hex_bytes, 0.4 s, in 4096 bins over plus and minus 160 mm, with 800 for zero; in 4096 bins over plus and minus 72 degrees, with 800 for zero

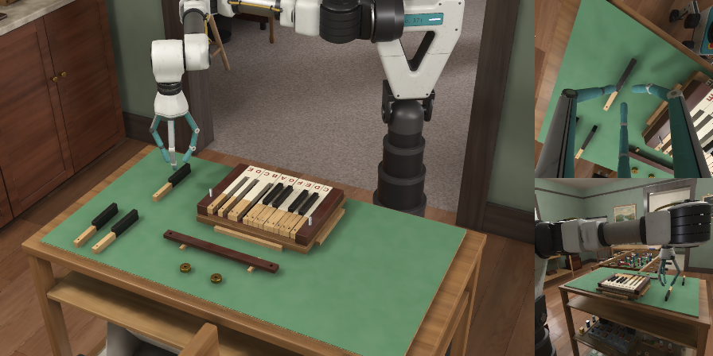R -261 985 1607, -2 100 2, 88 3 -48, 35, tips 0 -24 200, 20 12 199, -20 12 200. Base. Camera 1072, -1 54 84, 100 3 0

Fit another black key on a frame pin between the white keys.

7F38068977F47F780DCCD800800800800800800800800800800800800
